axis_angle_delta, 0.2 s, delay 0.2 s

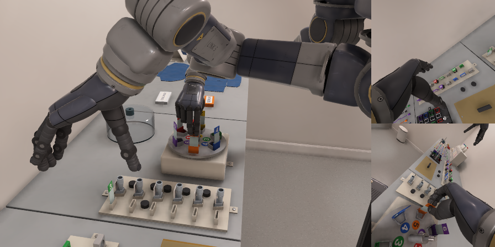R 430 -158 155, 0 12 -99, 4 99 12, 3, tips 15 37 124, 24 56 125, 7 56 125, -10 43 56, -22 41 51. L 498 343 359, 0 0 -100, -100 0 0, 96, tips 15 12 123, 21 -106 124, 4 -106 125, -13 -107 122, -28 -104 102. Base. Camera 302 710 612, 16 -88 -44, -98 -18 1

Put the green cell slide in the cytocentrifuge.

right position: 3.0 3.3 3.6; rotation: -0.05 0.01 -1.00 18.2; gripper: 1.4; thumb: 0.0 -0.5 0.0; index: 0.0 0.5 0.0; middle: 0.0 0.5 0.0; ring: 0.0 -0.2 0.7; little: 0.1 -0.2 0.6
left position: 0.0 0.0 0.0; rotation: -0.43 -0.90 0.08 0.1
base: 0.0 0.0 0.0
